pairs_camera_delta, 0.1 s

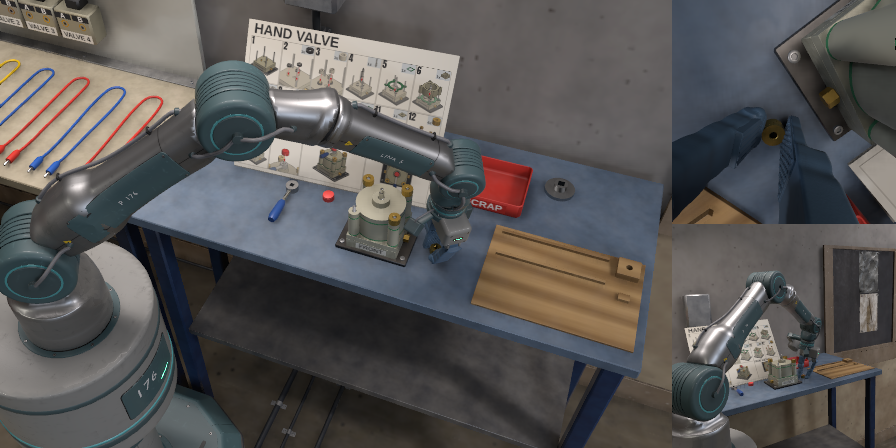R 183 38 1361, -6 50 86, -29 -84 47, 19. Base. Camera 1055, -1 -67 -75

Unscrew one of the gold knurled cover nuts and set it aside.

position x=+0 y=+0 z=+0 rotation rx=+0.0 ry=+0.0 rz=-0.1 grip=+10 | base forward=+0 left=+0 turn_left=+0.0
